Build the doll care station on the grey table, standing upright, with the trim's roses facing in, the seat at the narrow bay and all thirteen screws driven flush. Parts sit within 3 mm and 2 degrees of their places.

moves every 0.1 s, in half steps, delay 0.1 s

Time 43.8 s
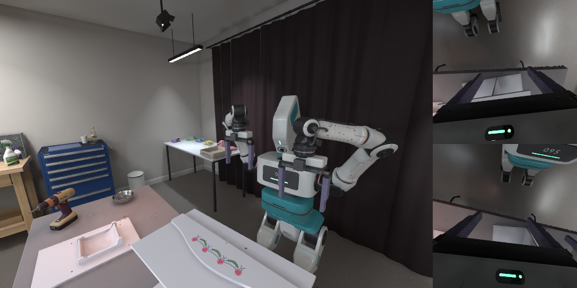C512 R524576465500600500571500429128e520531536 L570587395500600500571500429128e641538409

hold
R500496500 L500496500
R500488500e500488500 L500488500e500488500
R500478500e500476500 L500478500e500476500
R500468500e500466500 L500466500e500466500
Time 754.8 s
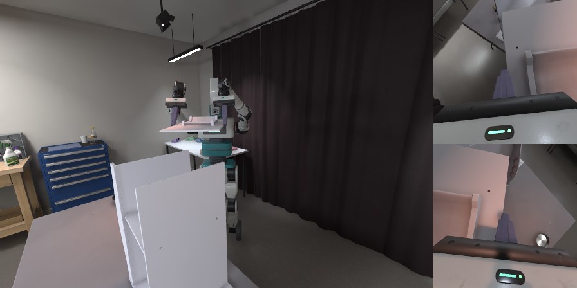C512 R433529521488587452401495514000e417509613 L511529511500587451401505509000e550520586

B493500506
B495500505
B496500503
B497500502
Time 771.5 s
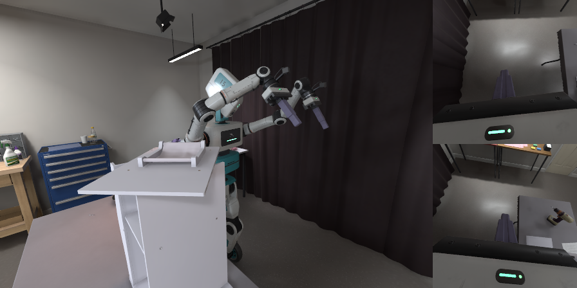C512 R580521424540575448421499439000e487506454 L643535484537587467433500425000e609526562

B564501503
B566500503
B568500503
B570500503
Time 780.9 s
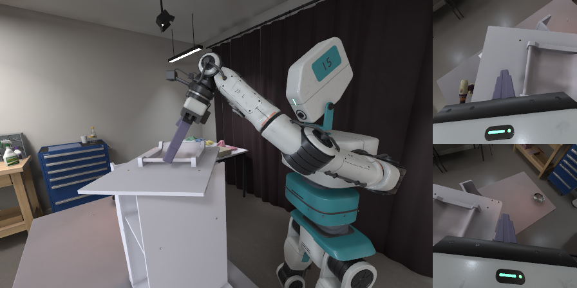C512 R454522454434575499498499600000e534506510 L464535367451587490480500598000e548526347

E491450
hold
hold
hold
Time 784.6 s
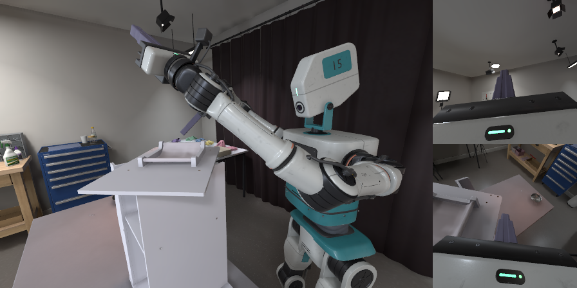C512 R459531453428569504505500600000e534509517 L449458381436447556563505578000e552538331

R502506501 L474642520448502455500
R504506501499500502500 L469650492453494450500
R504506501499502502500 L472648464460486446500
R502506501 L475644444465478443500
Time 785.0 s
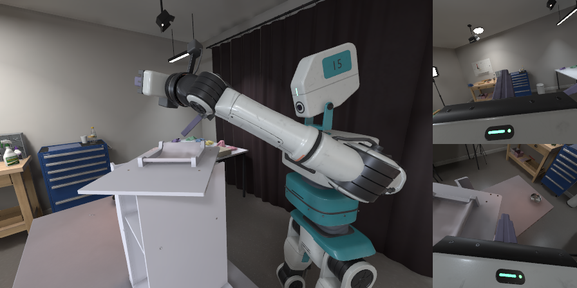C512 R459532453427568504506500600000e534509517 L444486382425488565564510576000e559530326

R502506499 L483634421471470445500
R504506499499500502500 L493626407475466446500
R504506499501502502500 L507616396481462447500
R502506501501502502500 L518602393484458450500e528450511
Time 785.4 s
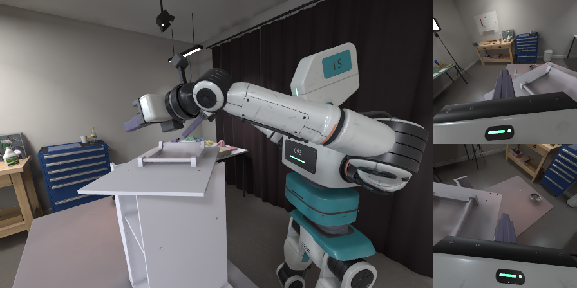C512 R460534453427568505507500600000e534510518 L442518361417537541545502589000e569517324

R502506499 L525584397489458456500
R504506501499502502500 L530566409491460463500
R502506501 L525550428493468471500
R502504499 L520536449495476480500
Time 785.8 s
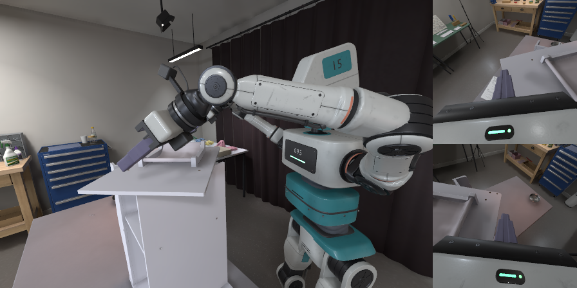C512 R461535453426567506508500600000e534510518 L448533341423562514518500598000e573509326

L511520472497486489500
R502502501 L504506493499496496500
hold
hold
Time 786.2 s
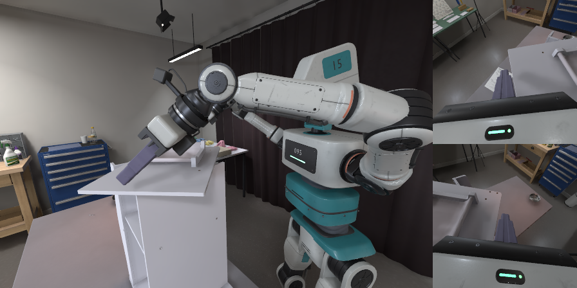C512 R461535453426567506508500600000e534510518 L449535338425566509512500599000e573508327

hold
L500500500
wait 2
R499516498499500502500 L499518502
R499532496 L501534504e502516484
R498536493 L501538504e501522480
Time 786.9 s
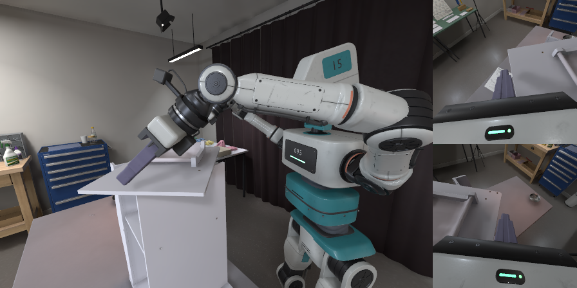C512 R461538453425566506508500600000e533511519 L449538338425566509512500599000e573510325

R498532493 L501532504e500514485
R500526494 L500526506e500508492
R499520496499500502500 L500520506501500498500
R499512496 L501512504
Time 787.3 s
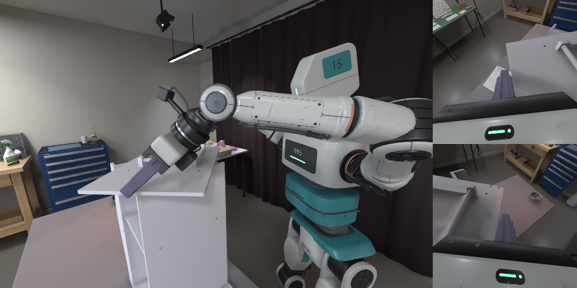C512 R461544452425566506508500600000e532513519 L449544339425566509512500599000e573512323

R501504498
hold
hold
L500500500
R499500496 L500502506
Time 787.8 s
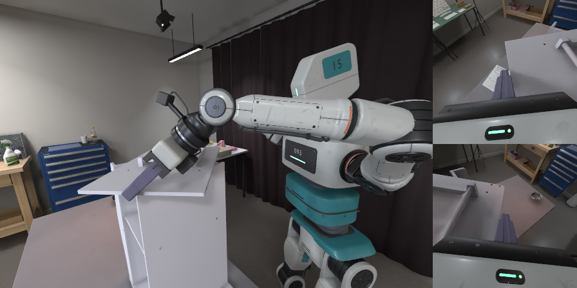C512 R461545451425565506508500600000e532514519 L450545339426566509512500599000e573512323

R499500489 L501502511
R498500485 L501500513
R498500485 L500500515
R499500481 L501500519
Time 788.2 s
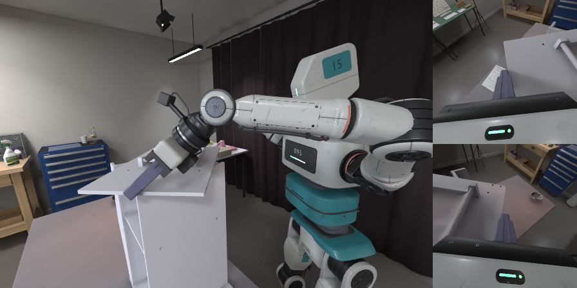C512 R460545450425566506509500600000e531513517 L450545341426566509512500599000e573512324

R498500475 L502500525
R497500470 L500500531
R498500467 L501500535
R499500465 L500500539
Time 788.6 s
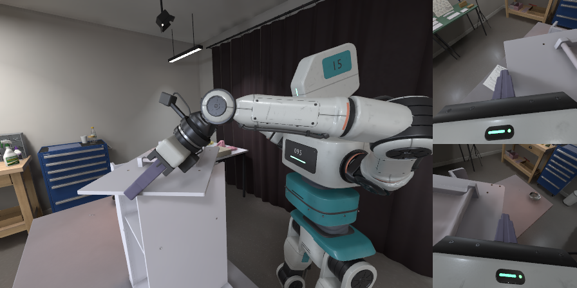C512 R460545450425566509511498599000e531513515 L450545341425566506510501600000e574511324

R501498463 L501498542
R502486461 L501486544
R502472461 L501470544506508500500
R504460462 L502456548
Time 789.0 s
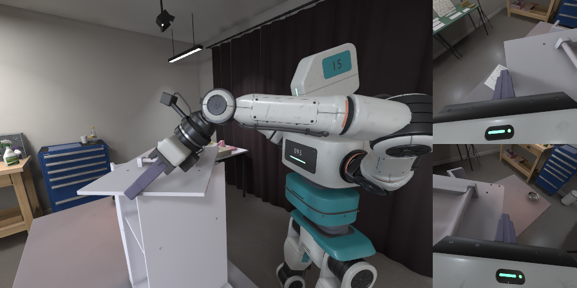C512 R459545449426566511512497599000e530512513 L450545340425566504508503600000e574510325

R506456462 L505452551
R506458460 L505456551
R504462460 L501460550
R506472460 L501470552
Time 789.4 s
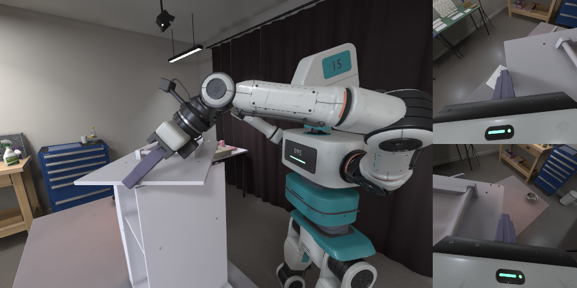C512 R459537449426566512513496599000e532509510 L450537340426567503507504600000e573508327

L503482552
hold
hold
R511494459 L507490552
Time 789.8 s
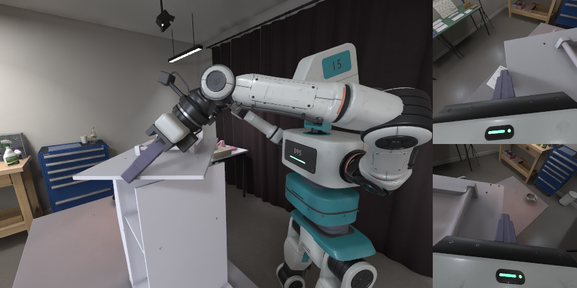C512 R459535449426566512513496599000e532509510 L450536340426567503507504600000e573508328

R521494466491482502500 L539492549510504503500
R532494471491476502500 L570494547510498503500
R538496473491472504500 L589494548510494503500
R530502471489470501500 L592492545508490502500
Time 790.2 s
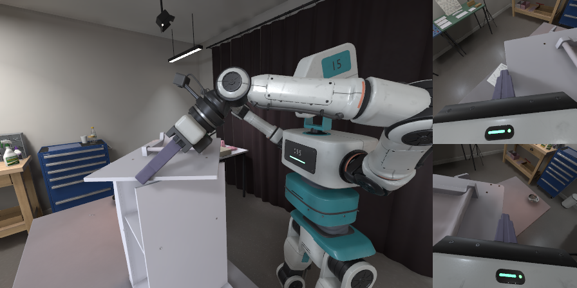C512 R463536450425566506505496600000e533510516 L462537341425566497500503600000e584504323

R507504465489466501500 L580496542508488500500
R490500460491464502500 L567498538510486501500
R479496453491466502500 L553498535510484503500
R468494448491466502500 L539492531508484502500
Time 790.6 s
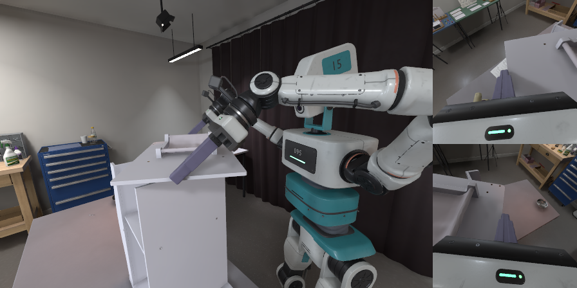C512 R461537449425566494489497599000e533514522 L476538341426566487485503599000e594501321

R458494446492466500500 L527490532508484502500
R447492441492464500500 L517492531508484502500
R448488437493464502500 L511490530507484504500
R453488436493466502500 L508490531507484504500
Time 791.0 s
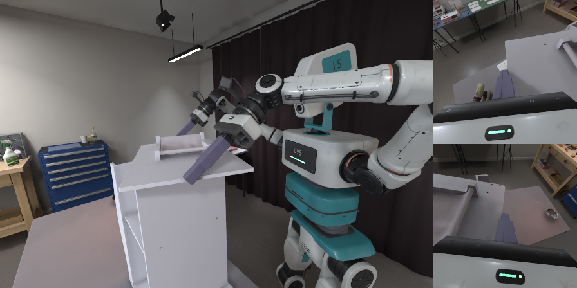C512 R447538444429567479469497595000e529519520 L482538341431566472465503594000e597495327

R456490433491466502500 L508492531507484506500
R455492428491466502500 L506490533507484506500
R457494427492466500500 L503490534507484506500
R460490425492466500500 L501490535507484506500
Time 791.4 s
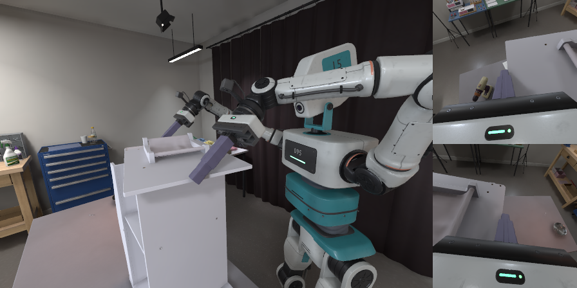C512 R435538438433567468454497589000e525522514 L485538341436566461450503587000e596491332

R464490424492466500500 L499490535507486506500
R476490427492470500500 L499490535507488506500
R495488439494478500500 L492490529
R514486454
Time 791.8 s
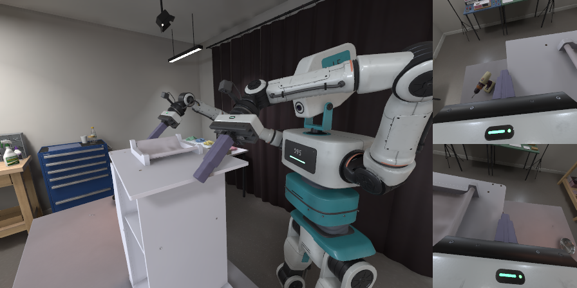C512 R423538431439567457441498581000e521525499 L487539342443566452438503578000e593488339

R523488460492490500500
hold
hold
R525490461
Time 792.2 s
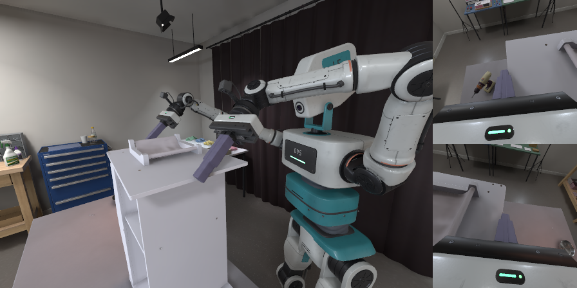C512 R423538430439567457440497580000e521525497 L487539342443566452438503578000e592488340

hold
hold
R525490461 L492492529507506506500
R527498460492488498500 L501500529507504506500
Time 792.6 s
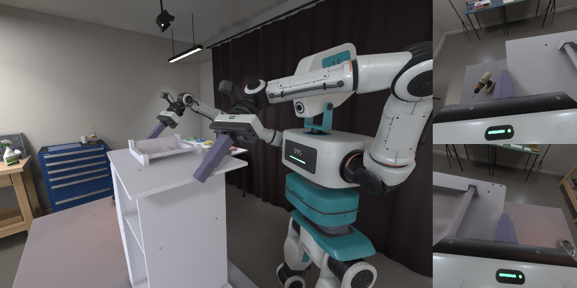C512 R423538430439566457440497580000e521525497 L488539342443566451437503578000e592488340

R526506455492484498500 L506506531507504504500
R528510456493484496500 L510508532507502504500
R528510456493484496500 L510508532507502504500
R529508460 L505506528505504505500
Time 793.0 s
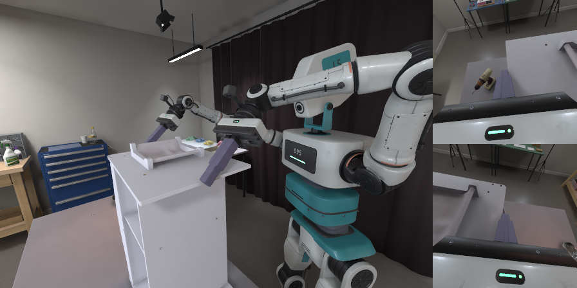C512 R424541429441567455437498578000e521526498 L491542343445567450434503576000e593487340

R527500461494488498500 L499502529505504505500
R526498463 L493500525
R524500465 L492502523
R524500465 L490502522
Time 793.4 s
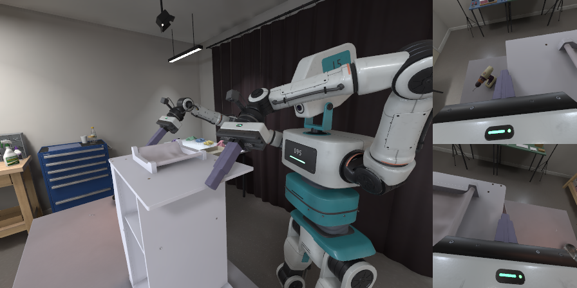C512 R424544428442567454436497577000e520528500 L494545344446567449433503574000e594487340

R523500467 L488500522
hold
L488496522
hold
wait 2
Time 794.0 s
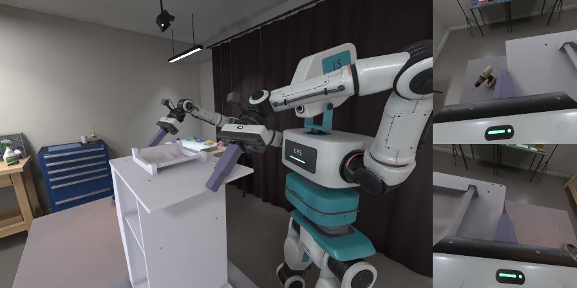C512 R424545428442567454436497577000e520529500 L494545344446567449433503574000e594487340

R520496472 L491496518
R517496475 L495496513
R514496477 L497496512
R513496481 L497496510
R511498482 L496498509
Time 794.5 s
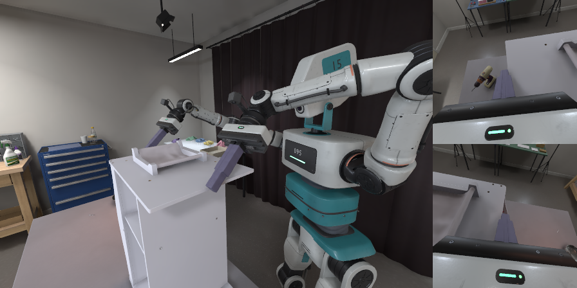C512 R424545428443567452435498576000e520529500 L494545344445567450434502575000e595487339

R510500484 L496500507
R510502484 L496504507503504503500
R510504484 L496506507
R510506484
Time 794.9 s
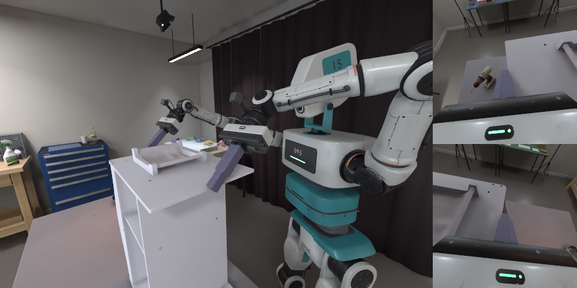C512 R424545428443566452434499575000e520529500 L494545344444566451435501576000e595488338

hold
hold
R510506486
L494506507502504501500e493508486
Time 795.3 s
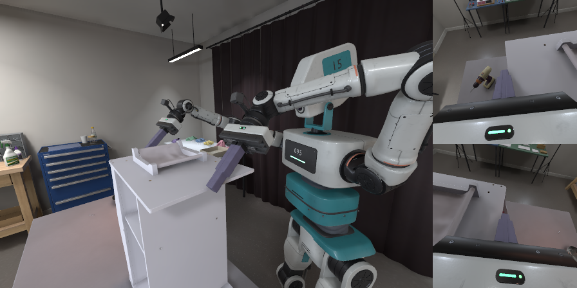C512 R424545428443566451434499575000e520530501 L494545344443566451435500576000e595488338

R513506491499498496500
hold
R511506488499496498500 L496506509
hold
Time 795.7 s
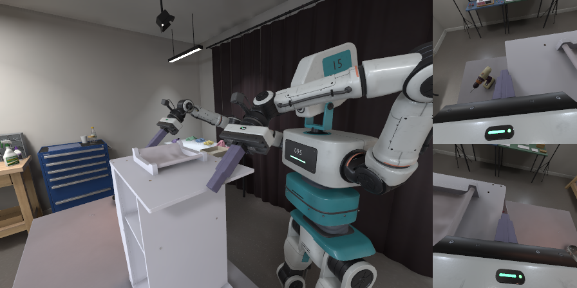C512 R424545429442566451435499576000e520530502 L494545344443566451435500576000e595488337

hold
R507506487 L493506511
R505506489 L491504510502504499500e491512487
Le491512485
L490508508504504501500
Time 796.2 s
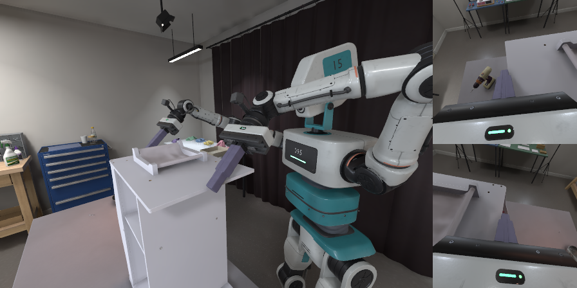C512 R424545429443566451435499576000e520530502 L494545344443566451435501576000e594489336

hold
hold
hold
R506508491499498498500 L489506512
R504508493 Le490510491
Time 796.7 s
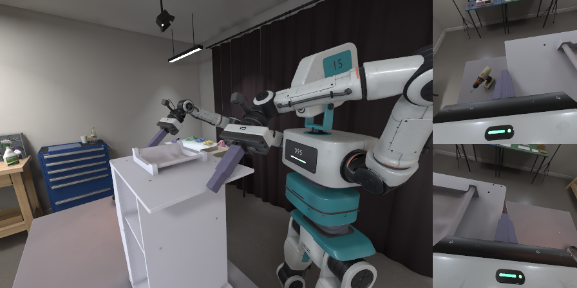C512 R425545429443566451434499576000e520530501 L494546344443566451436500576000e594490335

R506506493501498496500
L485508509504506501500
hold
hold
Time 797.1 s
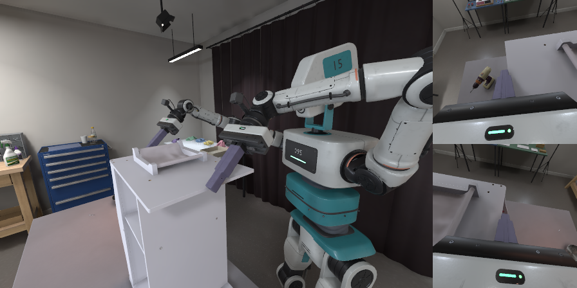C512 R425545429442566452435499576000e520530502 L493546344442566452436500577000e593491333

hold
R503506490 L492506508
L492506506e494508490
R500506494 L495506505e492514483
R499506496 L498506501e494514482
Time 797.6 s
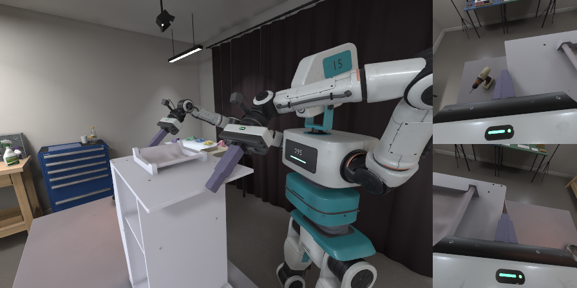C512 R425545429443566451435500576000e520530502 L493546344442566452437500577000e592492332

R496506499 L499506498e496514482
R497504505 L502506494501500498500e496514484
R502496523 L507500489497496497500e491510494
R516484541 L515494491493490494500e486502505
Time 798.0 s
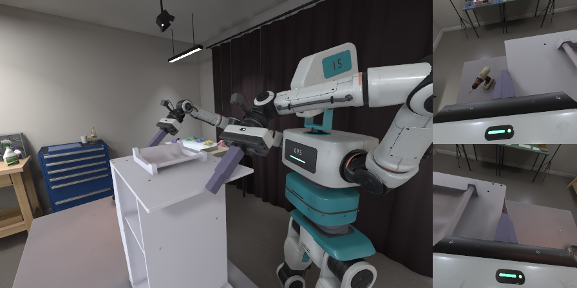C512 R424546430444567451434500575000e520530501 L494546343442567453437500578000e592495329

R533480554 L533486500488482491500e482490522
R546480560 L551480509483476487500
R553482559 L567476522481472485500
R557484558 L575474530482472483500
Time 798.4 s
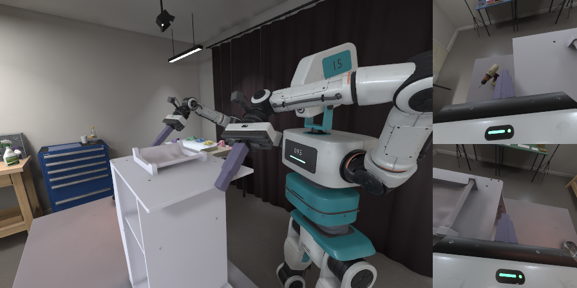C512 R430542440444566451434500575000e523530515 L500544343453566441428511569000e589492334

R557490558 L572480540483474485500
R557496558 L568490549485478488500
R558500556 L564496554485480488500
R560500557 L562496556487480488500
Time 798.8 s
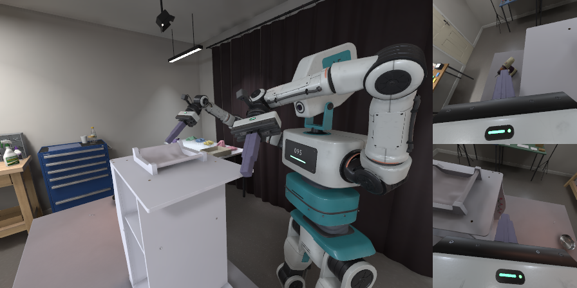C512 R444540455443566451434500576000e532532535 L518539353474560424418528550000e585485352

R559500557 L551498549490484491500
R558500555 L540498537494488492500e497492549
R550500546 L522500520497492495500e500494531
R538500535 L507500506e497498510
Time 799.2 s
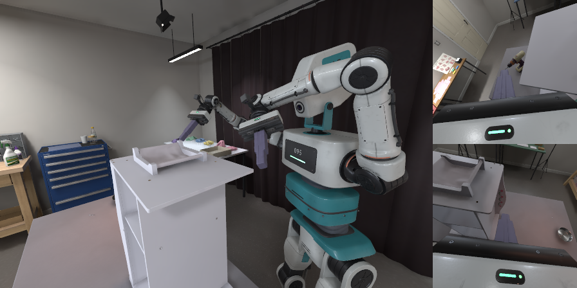C512 R457539467443566451434500575000e541535547 L528539363487555418415537539000e584483363

R520502518
hold
hold
hold
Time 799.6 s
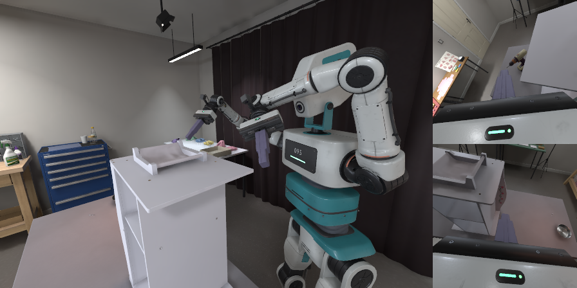C512 R461540471444566451434500575000e543536549 L529539363488556418415537538000e584483363

hold
R473496478498498499500 L479500484505508505500
R442492454497498497500 L457502468510518509500
R417494431497498495500 L436504452517526513500
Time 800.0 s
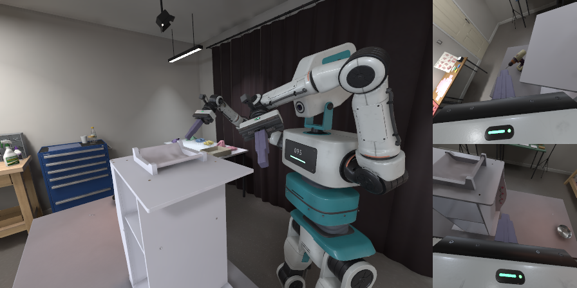C512 R459539469444566450434501575000e541535547 L527539362485556419416535540000e584483361

R405496419497498497500 L424504443520532518500
R403500414498500499500 L422500444522534518500e525538391
R407502414499504502500 L423498447520534518500e515556388
R417502416501506504500 L432498453516530517500e508566397
